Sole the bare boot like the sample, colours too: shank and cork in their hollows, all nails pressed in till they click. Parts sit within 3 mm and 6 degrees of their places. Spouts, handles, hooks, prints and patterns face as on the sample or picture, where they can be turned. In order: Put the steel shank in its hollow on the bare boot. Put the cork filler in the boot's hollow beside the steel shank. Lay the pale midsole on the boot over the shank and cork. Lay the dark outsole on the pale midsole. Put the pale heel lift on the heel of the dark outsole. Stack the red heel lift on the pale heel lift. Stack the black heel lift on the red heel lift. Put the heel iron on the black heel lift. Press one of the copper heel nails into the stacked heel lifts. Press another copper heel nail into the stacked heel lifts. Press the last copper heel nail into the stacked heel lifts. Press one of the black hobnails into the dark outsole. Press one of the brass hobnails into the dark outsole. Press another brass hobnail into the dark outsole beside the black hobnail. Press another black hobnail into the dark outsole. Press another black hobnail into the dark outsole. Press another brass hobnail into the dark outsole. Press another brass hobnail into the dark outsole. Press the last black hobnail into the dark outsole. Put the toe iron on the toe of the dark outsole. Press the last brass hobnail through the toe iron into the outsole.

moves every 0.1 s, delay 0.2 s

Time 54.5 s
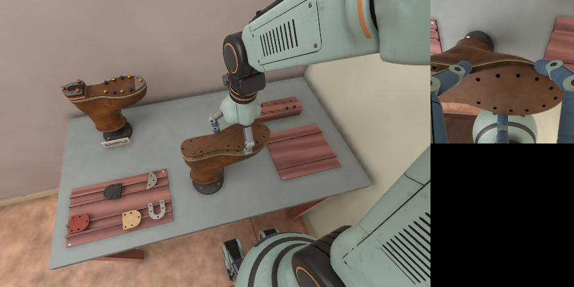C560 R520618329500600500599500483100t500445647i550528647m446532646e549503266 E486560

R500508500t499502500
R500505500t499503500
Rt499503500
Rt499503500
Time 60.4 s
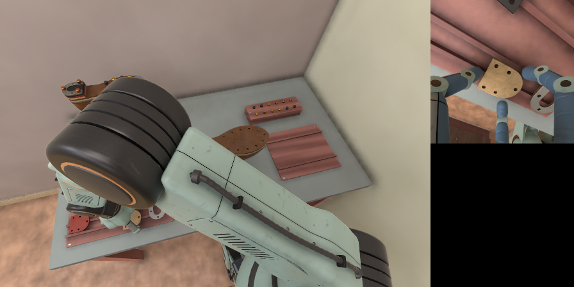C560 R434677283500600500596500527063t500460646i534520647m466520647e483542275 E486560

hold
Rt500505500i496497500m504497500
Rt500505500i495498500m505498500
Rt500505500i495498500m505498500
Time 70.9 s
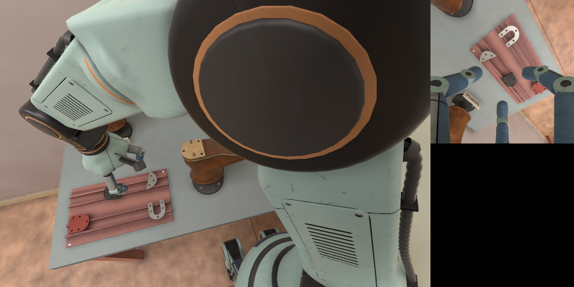C560 R444624300501600500422501437063t500460647i534520647m466520646e515514274 E486560

R458526483500489501500
R458527483500489501500
R460527484500489501500
R460528485500489501500
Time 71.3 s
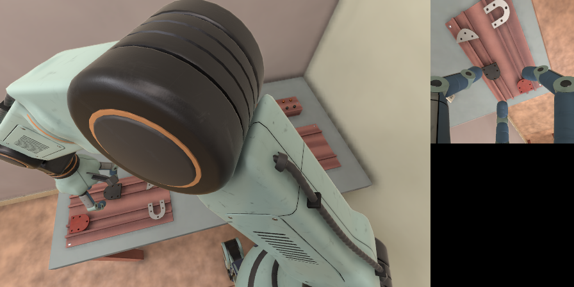C560 R425635293501600500434501425063t500460647i534520647m466520646e499525274 E486560

R461529485500489501500
R462530485500489501500
R463532486500489501500
R465534487500488501500
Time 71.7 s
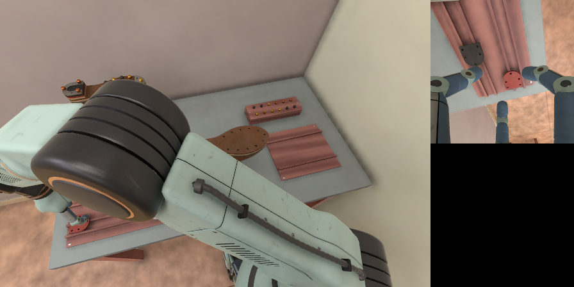C560 R408647286501600500448500415063t500460647i534520647m466520646e483540272 E486560

R470535489500489501500
R477533491500490501500
R487526496500493501500
R494519499500495501500
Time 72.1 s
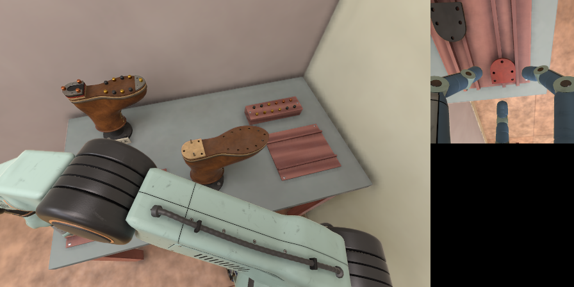C560 R393664280501600500465500406063t500460647i534520647m466520646e470563268 E486560

R498510500
hold
hold
hold
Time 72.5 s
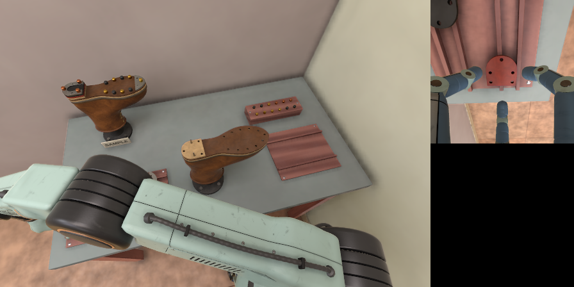C560 R391669279500600500469500405063t500460647i534520647m466520646e468568267 E486560

R500506501
R500513501
R500515501
R500512501
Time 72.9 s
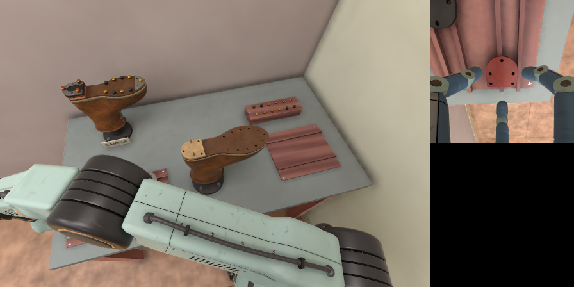C560 R391671279500600500469500405063t500460647i534520647m466520646e468568268 E486560

R501511500
R500509500
R500506500
hold
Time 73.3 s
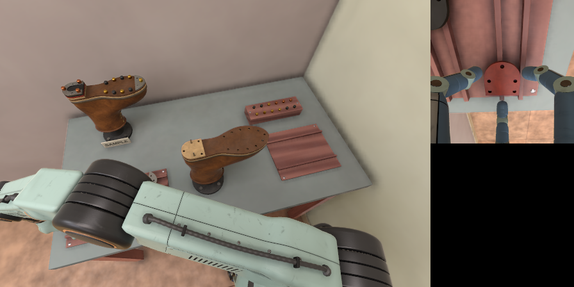C560 R391676279500600500469500405063t500460647i534520647m466520646e467572268 E486560

hold
Rt500505500i496498500m504498500
hold
Rt500505500i496498500m504498500
Rt500506500i496498500m504498500
